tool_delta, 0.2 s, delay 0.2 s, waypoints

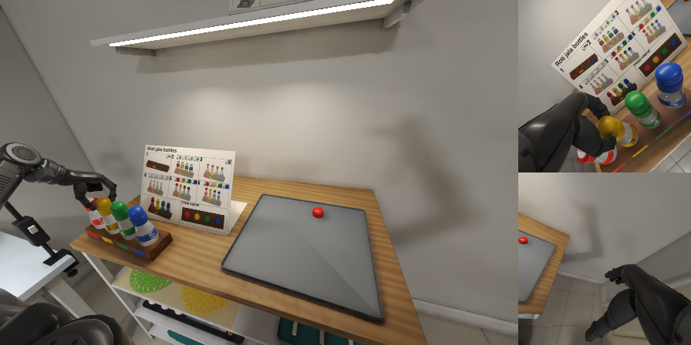R 376 104 113, 0 100 0, 64 0 77, 96, tips 15 -12 123, 21 106 124, 4 106 125, -13 107 122, -28 104 102. L -548 350 496, 0 100 0, -49 0 -87, 37, tips 15 -19 124, 24 -71 125, 6 -72 124, -10 -42 56, -22 -42 51. Base. Camera 512, -3 49 87, 100 7 0

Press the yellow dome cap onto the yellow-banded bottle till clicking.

R500500500500500500500t500500500 L500500483500500500517t500507500i500491501m500491501r500502505l500502504 B500500500
